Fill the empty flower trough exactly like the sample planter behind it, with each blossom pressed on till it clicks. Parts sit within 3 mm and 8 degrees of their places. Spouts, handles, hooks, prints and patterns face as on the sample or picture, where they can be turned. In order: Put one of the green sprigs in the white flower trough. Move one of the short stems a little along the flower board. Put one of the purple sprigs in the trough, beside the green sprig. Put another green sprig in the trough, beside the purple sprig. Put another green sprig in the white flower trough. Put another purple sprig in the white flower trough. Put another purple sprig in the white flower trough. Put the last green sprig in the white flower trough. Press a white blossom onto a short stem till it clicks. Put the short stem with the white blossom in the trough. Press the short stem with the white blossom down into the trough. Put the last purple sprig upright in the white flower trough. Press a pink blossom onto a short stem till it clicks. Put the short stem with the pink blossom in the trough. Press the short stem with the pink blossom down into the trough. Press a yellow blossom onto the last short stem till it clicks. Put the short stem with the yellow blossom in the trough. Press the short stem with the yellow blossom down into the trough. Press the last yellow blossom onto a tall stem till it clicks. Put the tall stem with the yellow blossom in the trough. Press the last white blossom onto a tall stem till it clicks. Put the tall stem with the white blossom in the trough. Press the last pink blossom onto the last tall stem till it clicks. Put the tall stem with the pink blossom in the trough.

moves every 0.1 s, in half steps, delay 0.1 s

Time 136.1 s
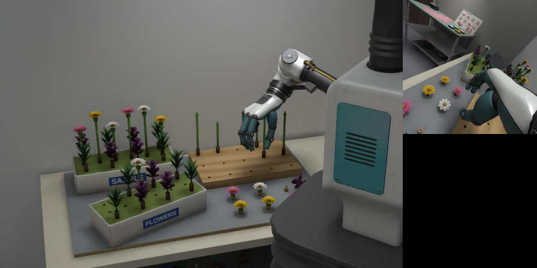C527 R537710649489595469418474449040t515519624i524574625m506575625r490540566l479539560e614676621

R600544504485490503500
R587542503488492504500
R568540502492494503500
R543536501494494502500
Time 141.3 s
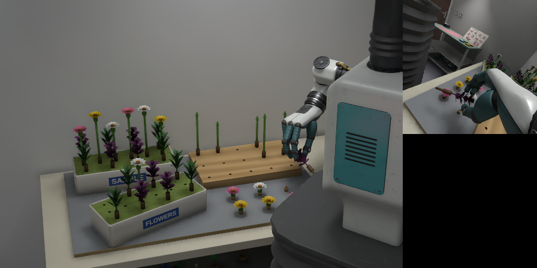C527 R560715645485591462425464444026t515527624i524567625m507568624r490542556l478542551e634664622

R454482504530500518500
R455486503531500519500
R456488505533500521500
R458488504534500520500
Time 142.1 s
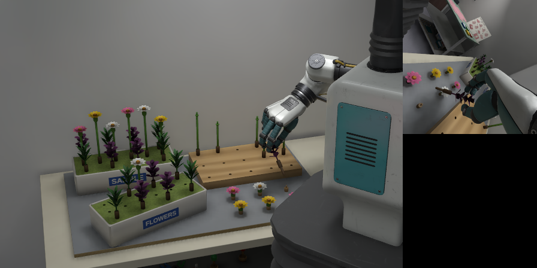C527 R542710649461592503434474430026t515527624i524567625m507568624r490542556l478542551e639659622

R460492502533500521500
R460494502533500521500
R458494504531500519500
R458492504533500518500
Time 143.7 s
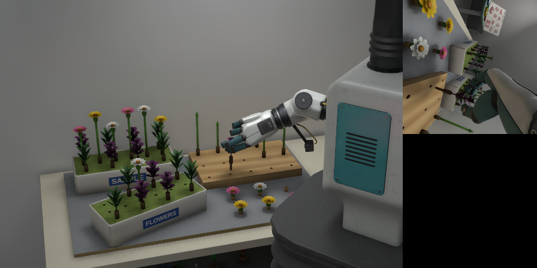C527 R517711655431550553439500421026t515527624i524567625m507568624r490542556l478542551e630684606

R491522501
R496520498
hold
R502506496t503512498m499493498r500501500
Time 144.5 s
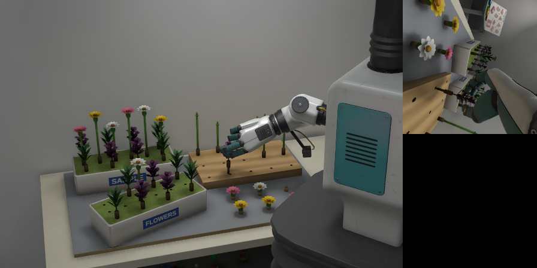C527 R516715655431549553439500421025t513527624i524567625m506568625r490543556l478542551e627687604

R499488498
R499488498t505512497
hold
hold
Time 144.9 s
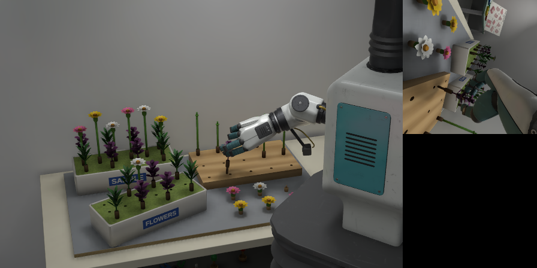C527 R516714655431550553439500421025t516527624i524567625m506567624r490543556l478542551e627687604

Rt500512497i499494499
hold
R503496500
R509498506
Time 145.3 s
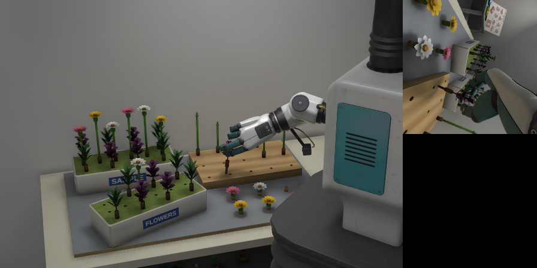C527 R516713655431550553439500421025t516527624i524567625m506567624r490543556l478542551e627687604

R512500506
R508500504
R503502500
R499508498t499511497m500495498
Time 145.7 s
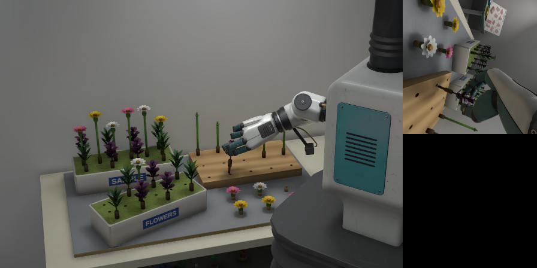C527 R518714657431550553439500421025t516527624i524567625m506567624r490543556l478542551e629685606

R499510498
R500506497
hold
hold
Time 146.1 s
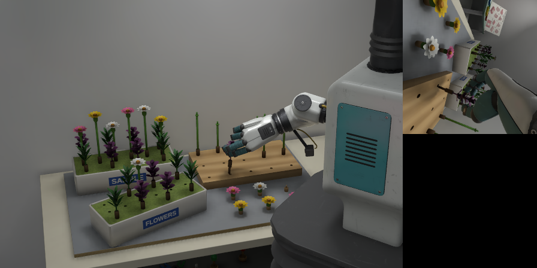C527 R518715656431550553439499421025t514527624i523567625m506567624r490543556l478542551e629685605

hold
R500496500
R500488500
R497488500
R496490498
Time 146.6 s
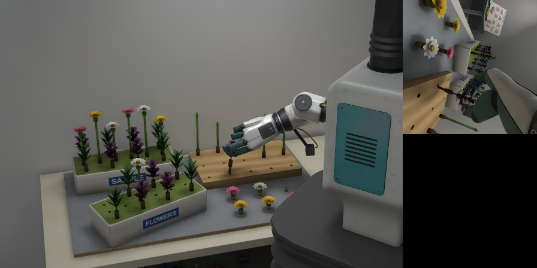C527 R518714657431550553439499421025t514527624i524567625m506567624r490543556l478542551e629684606

R498494497
hold
hold
R502498493
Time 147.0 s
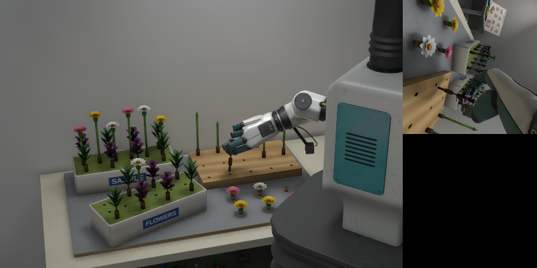C527 R518713657431550553439500421025t514527624i524567625m506568624r490543556l478542551e629684606

R503500490
R503500490
R502500493
R500506497
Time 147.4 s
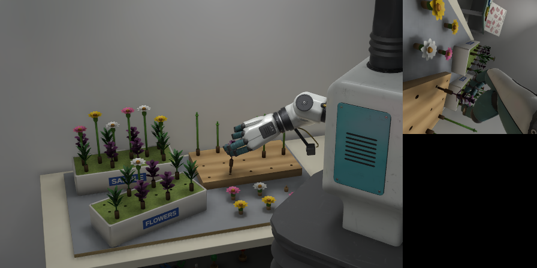C527 R518714655431550553439500421025t514527624i524567625m506568624r490543556l478542551e630684606

R499510498
R499508498
hold
hold
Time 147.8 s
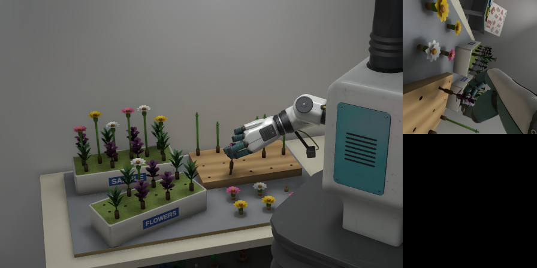C527 R518716655431550553439500421025t514527624i524567625m506568624r490543556l478542551e630685605

hold
R499492498
R499488498
R498488497
hold
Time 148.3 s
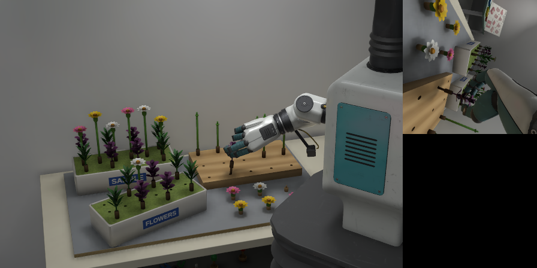C527 R518715655431550553439500421025t514527624i524567625m506568624r490543556l478542551e630684605

hold
hold
R503498498
R508498497
R506496495
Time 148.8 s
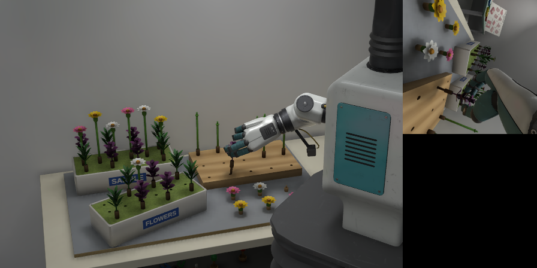C527 R519714655431550553439500421025t514527624i524567625m506568624r490543556l478542551e631684605

R502496496
R500502497
R500508497
hold
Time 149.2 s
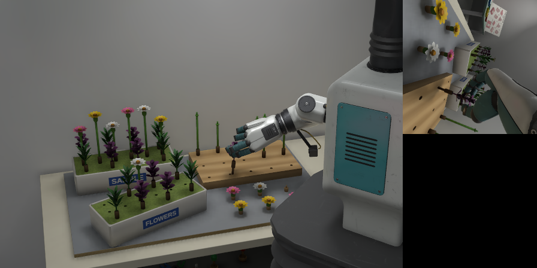C527 R520715655431550553439500421025t514527624i524567625m506568624r490543556l478542551e632683606

R499506498
Rt503512497i499493498m500495499
hold
hold
R500496500
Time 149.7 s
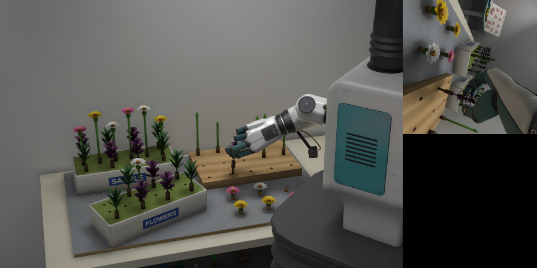C527 R520715655431549553439499421025t513527624i523566625m505568625r490543556l478542551e632684605

R500488500
R499488498
R499490498
hold
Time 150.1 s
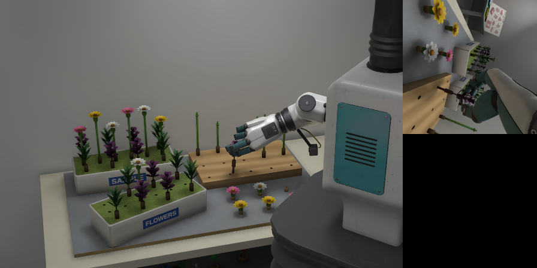C527 R520714655431550553439500421025t514527624i523566625m506568625r490543556l478542551e633683606

hold
hold
R494500499
R490500500
R488498501
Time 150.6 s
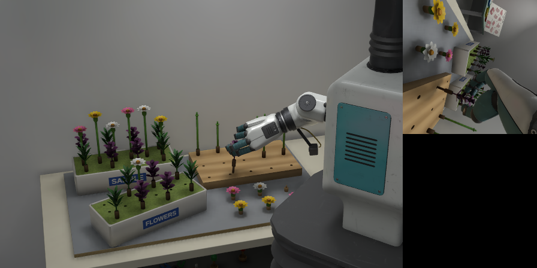C527 R520714655431550553439500421025t514527624i523567625m506568625r490543556l478542551e632683606

R493498500
R497504500
R499510498
R499508498
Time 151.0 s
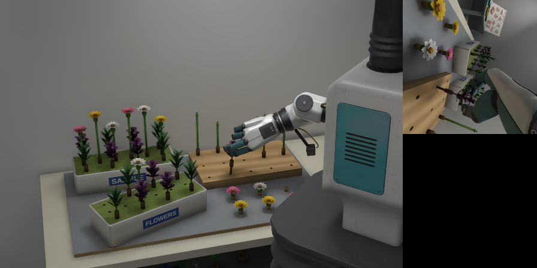C527 R518714655431550553439500421025t514527624i523567625m506568625r490543556l478542551e630684605

hold
hold
hold
R500492497
R500488497
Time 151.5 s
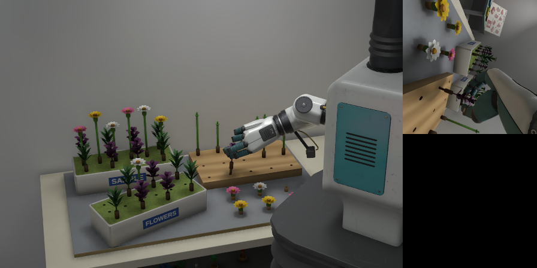C527 R518716656431550553439500421025t514527624i523567625m506568625r490543556l478542551e630685605

R499488498
hold
hold
hold
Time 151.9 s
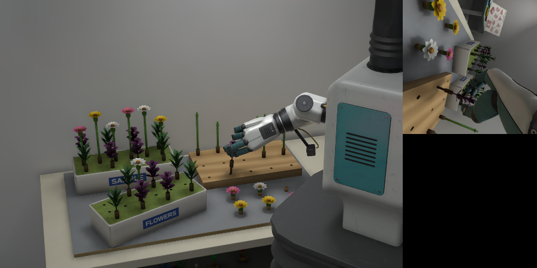C527 R518714656431550553439500421025t514527624i523567625m506568625r490543556l478542551e630684605

R499504496
R498508497502500499500
R495506496502500493500
R490502497502500489500
R489502495502500489500
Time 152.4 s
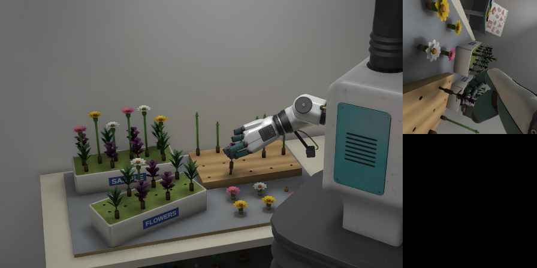C527 R518716655432551553439501421025t514527624i523567625m506568625r490543556l478542551e629686604

R490504497503500490500
hold
R499498498500500497500
hold
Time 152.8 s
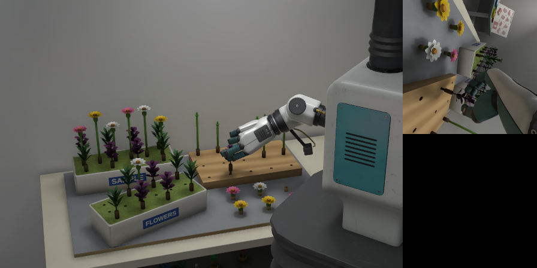C527 R517717655435554554439506421025t514527624i523567625m506568625r490543556l478542551e625689603

hold
hold
R498504497
R498510497
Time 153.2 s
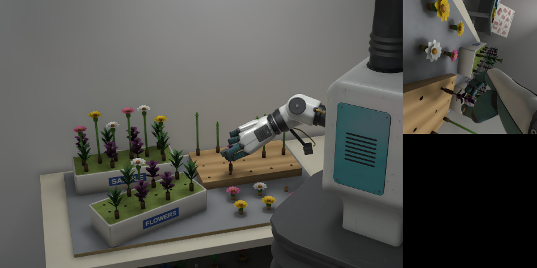C527 R517717655436555554439506421025t515527624i523567625m506568625r490543556l478542551e625689603

R498512497
R499510498
R499506498
hold
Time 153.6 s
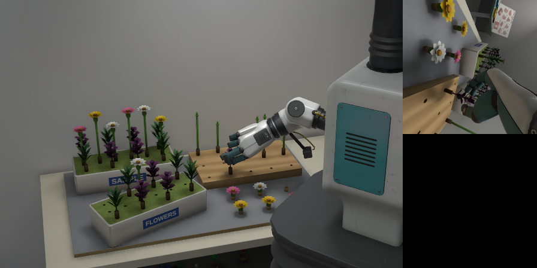C527 R516720655436555554439506421025t515527624i523567625m506568625r490543556l478542551e624690601

hold
Rt501509498i500495499m500496499
Rt500503500i500498500m500499500
R499496498t500499500i500501500m500501500
Rt500497500i500503500m500503500
Rt500496500i500505500m500505500
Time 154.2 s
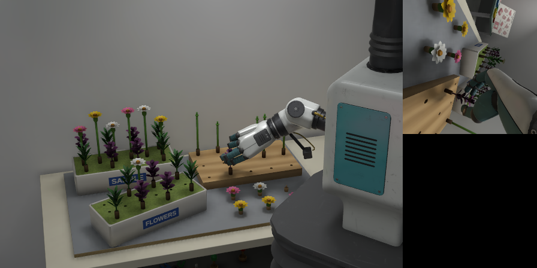C527 R516720655436555554439506421027t514526624i524567625m506568625r490543556l478542551e624690601

Rt501488500i500512500m500511500r500498503l500499504
Rt501490500i500509500m500508500r500497504l500499503
Rr500498507l501498506
Rt500498500l500500503
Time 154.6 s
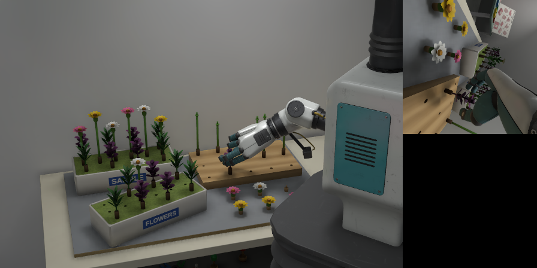C527 R516720655436555554439506421047t515516624i524578625m506578625r490541559l478541554e624690601

Rr500500504l500500503
Rl500500502
Rr500500502
Rr500500502
Rl500500501
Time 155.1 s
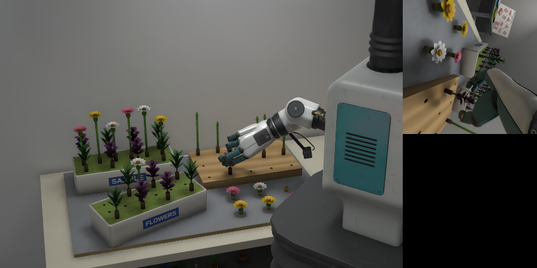C527 R516720655436555554439506421050t515514624i524579625m506579625r490540565l478540558e624690601

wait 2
R507490490t500494500i500507500m501507500l501499501
R517482483
R522478479
R522478479
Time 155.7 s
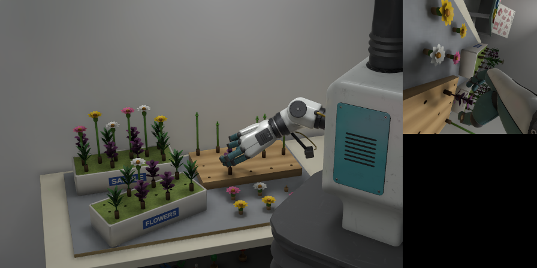C527 R518719654436555554439506421059t515510624i524584625m506584625r490540566l479539560e627689602

R520478480
R519478481
R511472487
R504466495
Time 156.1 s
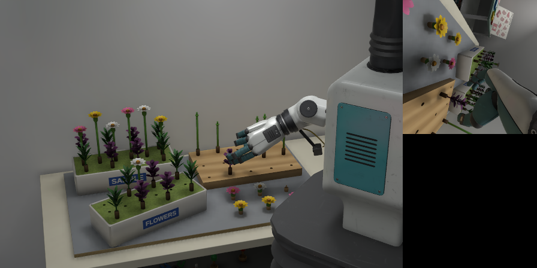C527 R523715650436555554439506421062t515508624i524586625m507586625r490540566l479539560e635683603

R499462498
R499462498
R498462497
R499464498
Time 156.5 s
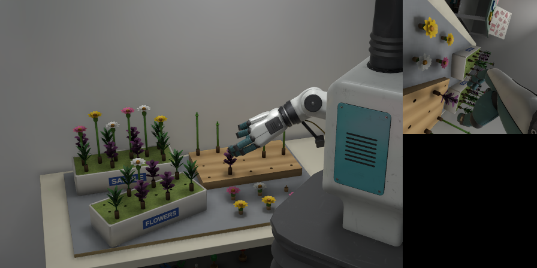C527 R523708649436555553439506421062t515508624i524586625m507586625r490540566l479539560e638678607

R499474498
hold
hold
hold
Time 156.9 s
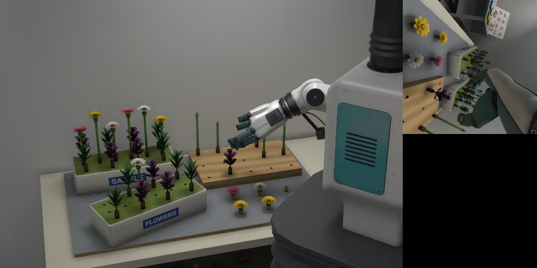C527 R523703649436555553440506421062t515508624i524586625m507586625r490540566l479539560e640674610

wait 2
R496498498
hold
R497498500
hold
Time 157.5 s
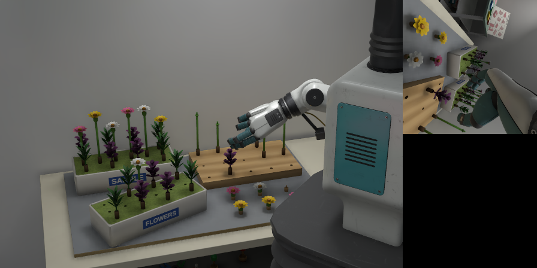C527 R523703649436555553439506421062t515508624i524586625m507586625r490540566l479539560e639675610

R499498498
hold
R498494497
R498484497
R499480498
hold
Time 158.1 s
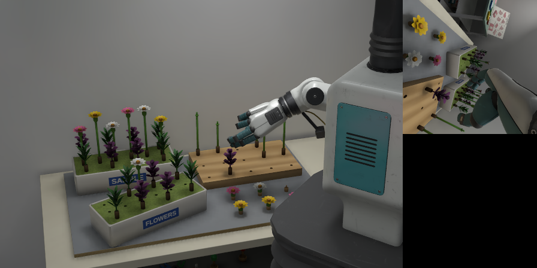C527 R523701649436555554439506421062t515508624i524586625m507586625r490540566l479539560e639674611

hold
hold
B498503505
B494513518
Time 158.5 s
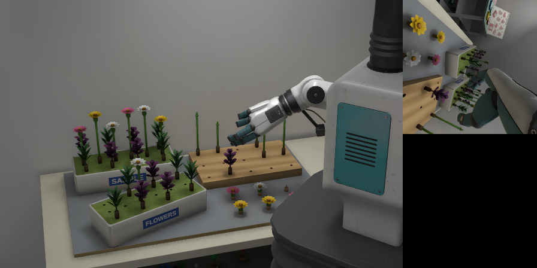C527 R523701649436555553440506421062t515508624i524586625m507586625r490540566l479539560e640672612

B487525534
R493492488 B482533546
B482535548
B485531541
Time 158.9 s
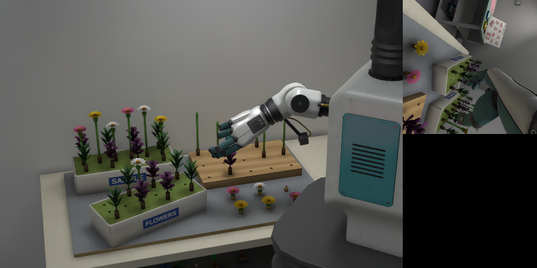C527 R507700630430555546449506414062t515508624i524586625m507586625r490540566l479539560e630673606

B490520527
hold
hold
hold
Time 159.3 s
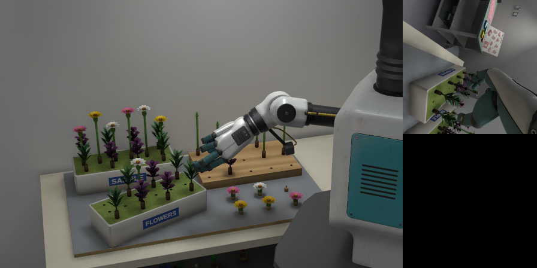C527 R499700616427555542454507411062t515508624i524586625m507586625r490540566l479539560e621672601

hold
hold
hold
hold
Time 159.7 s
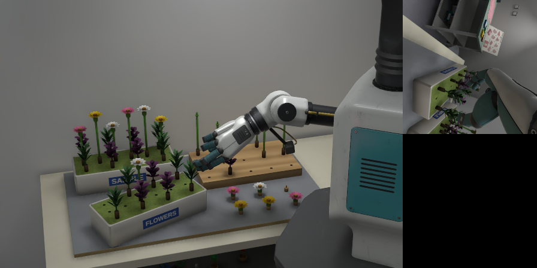C527 R499701618427555541454506411062t515508624i524586625m507586625r490540566l479539560e621673601

hold
hold
hold
R499484498498504497500
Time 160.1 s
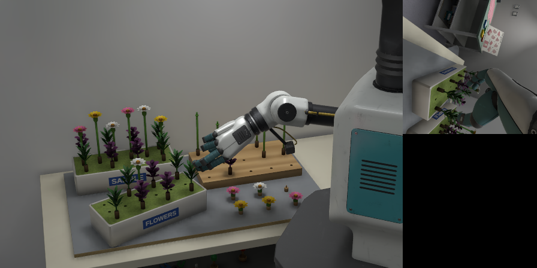C527 R499701618427555541454506411062t515508624i524586625m507586625r490540566l479539560e621673601

R498474501492506493500
R503474515487510489500
R511484532485512486500
R515494541481516484500
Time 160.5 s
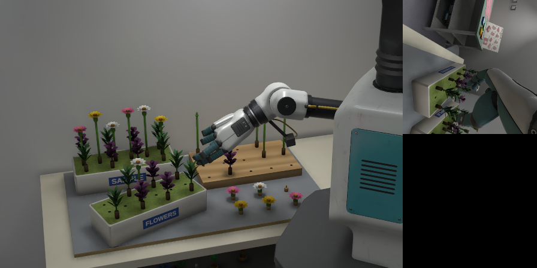C527 R500697620433561541450503414062t515508624i524586625m507586625r490540566l479539560e620669604

R515502544479518481500
R515506544476518478500
R514506542476518478500
R514504539477520479500
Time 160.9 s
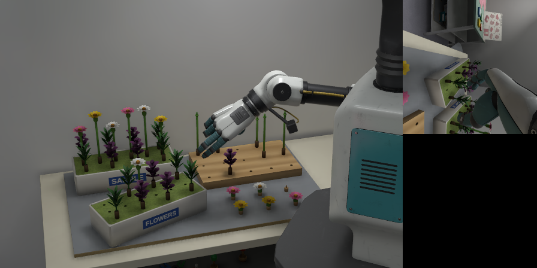C527 R504699630447576538440498420062t515508624i524586625m507586625r490540566l479539560e619663609

R513506538477520479500
R513506538477520479500
R514506539477518479500
R514504539477518479500
